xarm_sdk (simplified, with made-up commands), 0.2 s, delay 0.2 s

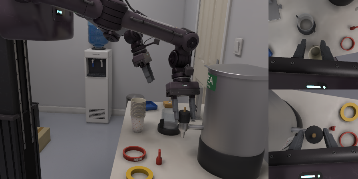R 602 -59 176, 14 -40 -91, -94 -34 0, 50. L 459 168 252, 42 -7 -91, -16 -99 0, 36. Base. Camera 529 -835 475, -14 96 -26, 99 15 3
right.set_servo_cartesian([602.1, -58.5, 176.3, 179.9, -25.0, -70.0])
right.set_gripper_position(384)
left.set_servo_cartesian([458.8, 167.6, 252.1, 179.8, -25.1, -9.1])
left.set_gripper_position(279)
base.move(0.0, 0.0, 0.0)

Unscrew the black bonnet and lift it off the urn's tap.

right.set_servo_cartesian([601.7, -59.4, 176.3, 179.7, -24.9, -70.3])
right.set_gripper_position(95)
left.set_servo_cartesian([458.5, 168.0, 252.1, 179.8, -25.1, -9.1])
